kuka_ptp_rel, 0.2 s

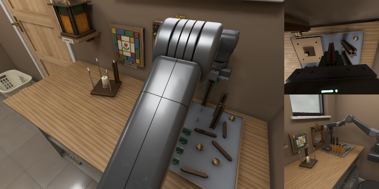R joints -2 69 28 0 83 3, 800 -43 162, 0 0 -100, -2 -100 0, 24. Torso joints 521. Base. Camera 194 -46 596, 64 39 -66, 50 -87 -3

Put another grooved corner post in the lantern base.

PTP_REL {A1 -0.03, A2 -2.43, A3 -3.90, A4 0.00, A5 6.33, A6 0.02}
GRIP(0.0)
